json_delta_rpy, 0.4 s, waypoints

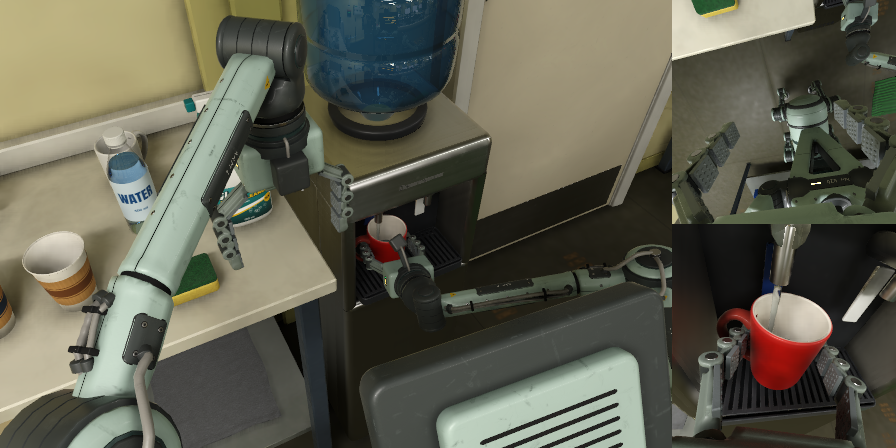R 718 -193 746, 92 -19 -34, -20 -98 0, 77. L 475 82 1112, 0 0 -100, 0 -100 0, 116. Camera 40 210 1587, 65 -28 -71, -43 -90 -3

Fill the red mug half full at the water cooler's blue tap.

{"right": {"position": {"x": 0.0, "y": 0.1, "z": 1.0}, "rotation": {"roll": 0.0, "pitch": -0.1, "yaw": 0.0}, "grip": 0.55}, "left": {"position": {"x": -0.2, "y": 0.0, "z": 0.1}}}
